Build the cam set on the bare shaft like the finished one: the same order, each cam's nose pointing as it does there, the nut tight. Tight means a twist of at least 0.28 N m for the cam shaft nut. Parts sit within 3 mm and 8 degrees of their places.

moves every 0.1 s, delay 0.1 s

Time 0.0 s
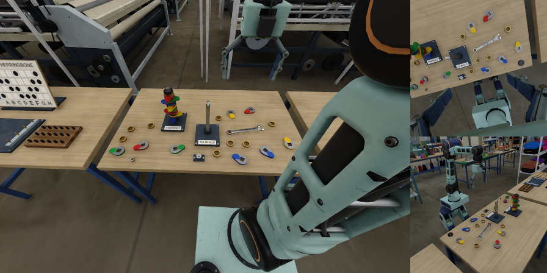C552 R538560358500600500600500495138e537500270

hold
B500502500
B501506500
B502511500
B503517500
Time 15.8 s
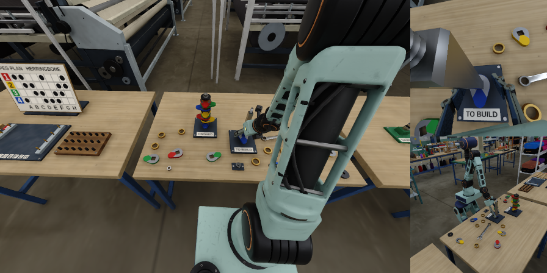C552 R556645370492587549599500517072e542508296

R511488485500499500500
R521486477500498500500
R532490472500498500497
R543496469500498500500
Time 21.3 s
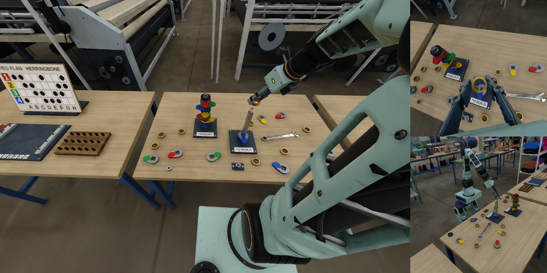C552 R557591373477586545589500546040e542500267

R495515493
R498519496
R499518498499500500500
R500515500
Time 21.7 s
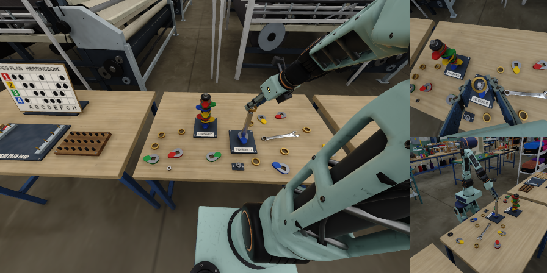C552 R555598370477587544589500546040e542500266

R500513500
R500515500
R500518500
R500528500
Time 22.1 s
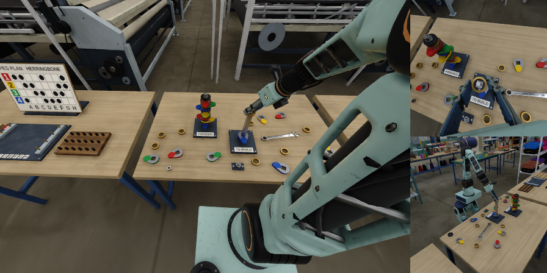C552 R555605371477587544588500547040e542500270

R500538499
R500545500
R500547500
R500546500e504511535
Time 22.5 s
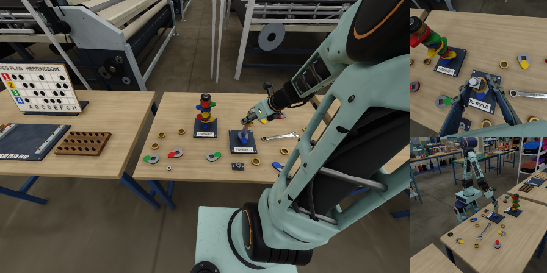C552 R555624371477587544588500547040e543503282

R500544499e505513535
R500536499e507512528
R501526499e507510520
R500516500e505507513
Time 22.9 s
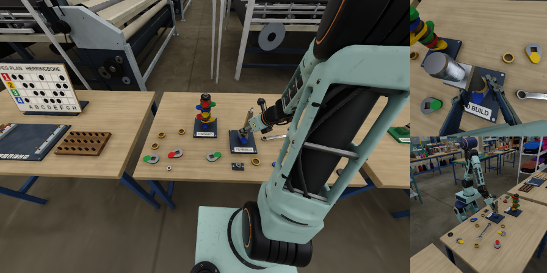C552 R555640370477587544589500546040e546508295

R499509500e503504508
R500505500e501502504
R500502500e501502502
R500501500e500501501
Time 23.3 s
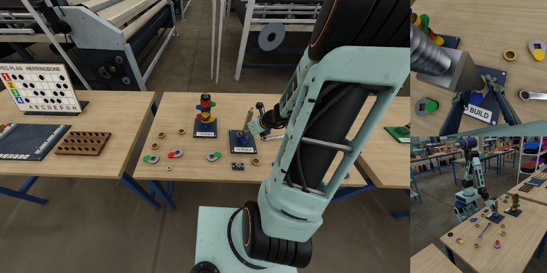C552 R555642370477587544589500546040e546509297

hold
hold
R500501500500500501518
hold
R500501500500500500500
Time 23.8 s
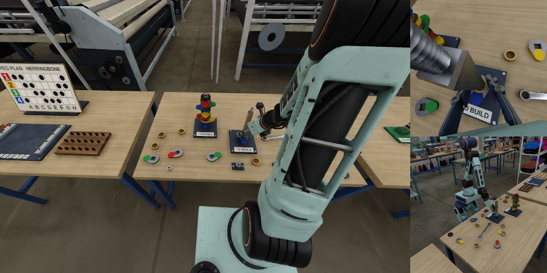C552 R555643370477587544589500546053e547509297

hold
R503499497
R508496491
R517494488
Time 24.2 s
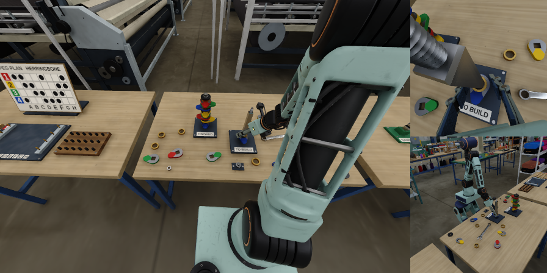C552 R557642369477587544589500546058e547508296

R527493488500501500500
R535496497500503500505
R542499510500506500500
R542503525500508500517
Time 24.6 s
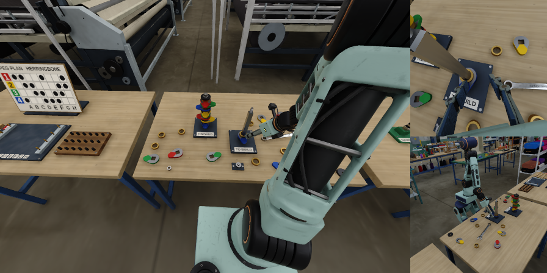C552 R571640368479587545591500542063e551509297

R540506540500511500500
R536507551500512500511
R531507557500512500500e502526537
R526506557500511499500
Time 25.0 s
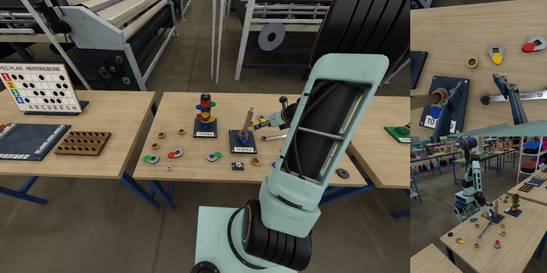C552 R587643388486587547596501527080e554519311

R520505554501508499500
R516503546501506499500
R512502534501504499500
R507500522
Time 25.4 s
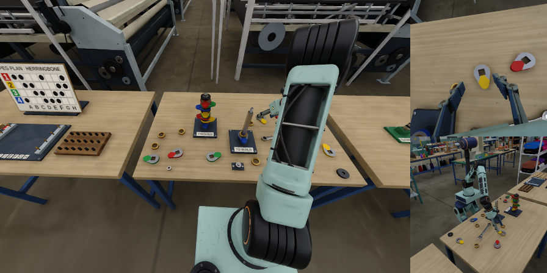C552 R594645407491587548598500519080e554529322

R504500512
R502500507501501500500
hold
hold
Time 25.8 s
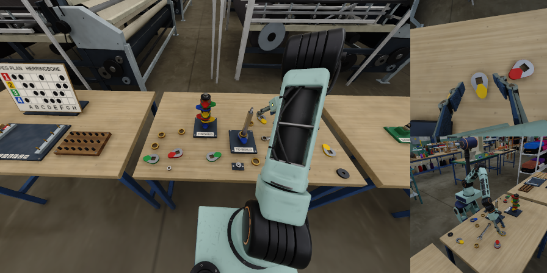C552 R596645411491587549598500517080e555531324

hold
hold
hold
R499506505
R497513509500501500500
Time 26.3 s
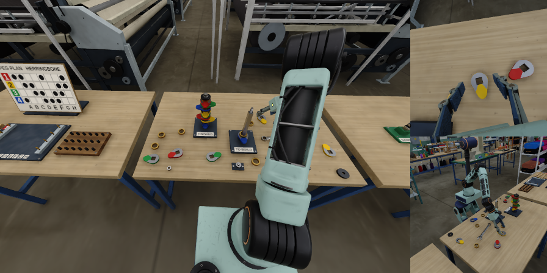C552 R596645411491587549598500517080e555532325

R498518508
R499518505
R500514502
R499508501500500500471e499505504
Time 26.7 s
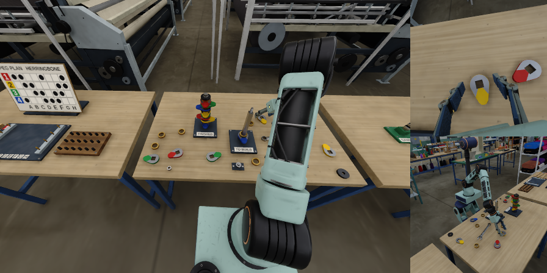C552 R595652414492587549599500517080e556536328

hold
R499501500
hold
hold
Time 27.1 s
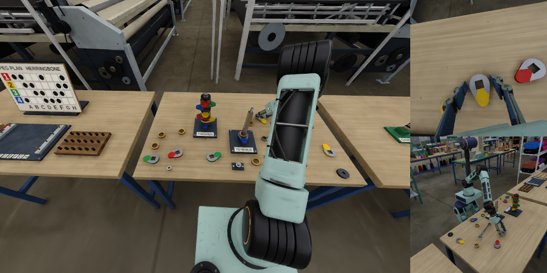C552 R595653414492587549599500517055e556537328

hold
R500499500
R499493499500499500500
R497484497500497500500
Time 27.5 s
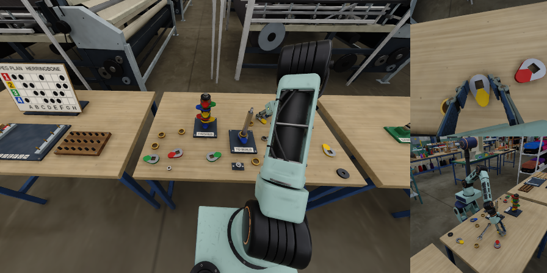C552 R594653414492587549599500517055e556536328

R491474491500491500500
R484467485500483500500
R478463481500477500500
R475460479500474501500
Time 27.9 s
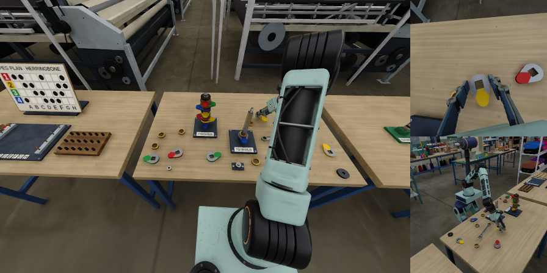C552 R590642409484587547594499534055e555528321

R474457478500472501500e497481482
R476456479500472500500
R476455480500473500500
R476453481499473501500
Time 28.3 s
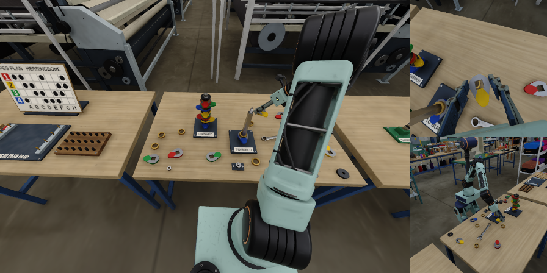C552 R579624400466587537573499569055e554520313

R477452481500473501500
R477452481500474500500
R475455479500474500500
R474459478500474501500
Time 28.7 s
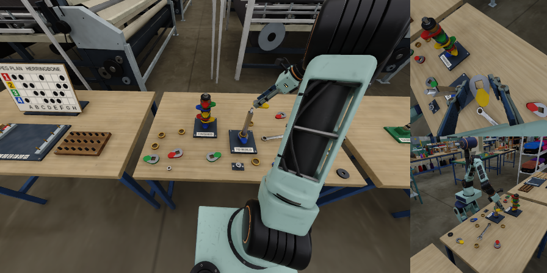C552 R569603392455587521542499591055e553516307

R476469478500477501500
R478480480499481501500
R483489485499486500500
R489495490500491500500
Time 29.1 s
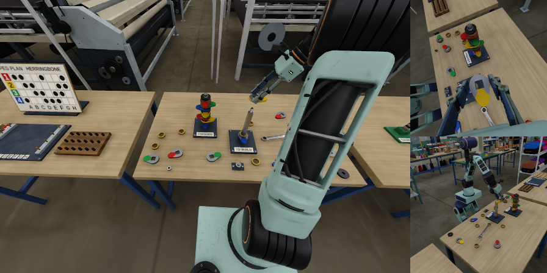C552 R559592383451587505511500599055e551513304

R494497494500495501500
R497498497
R499499499500499500500
hold
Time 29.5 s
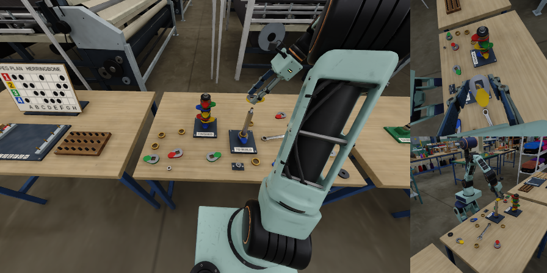C552 R556591380450587502504500600055e551513303

hold
hold
hold
R499500492
R499501484
